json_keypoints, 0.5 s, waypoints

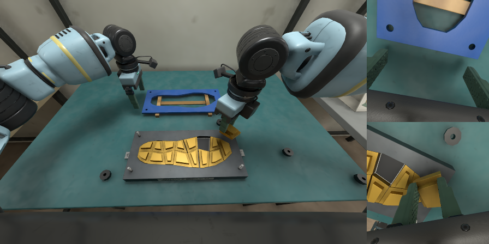R 437 -135 88, -1 -1 -100, 65 -76 0, 28. L 624 190 47, -1 0 -100, -100 -2 1, 110. Base. Head 0 52. Camera 210 0 390, 62 0 -78, 0 -100 0
{"right": {"points": [438.4, -133.6, 207.9, 422.1, -116.8, 87.9, 452.8, -153.2, 88.0]}, "left": {"points": [624.6, 189.0, 167.3, 559.0, 188.1, 47.7, 688.5, 191.1, 46.8]}, "base": [0.0, 0.0, 0.000], "head": [0.000, 0.900]}

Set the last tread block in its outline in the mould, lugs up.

{"right": {"points": [424.2, -73.2, 195.0, 425.1, -57.1, 74.8, 422.0, -92.2, 75.3]}, "left": {"points": [624.4, 189.1, 167.1, 558.8, 188.2, 47.5, 688.3, 191.1, 46.6]}, "base": [0.1, -0.1, 0.000]}
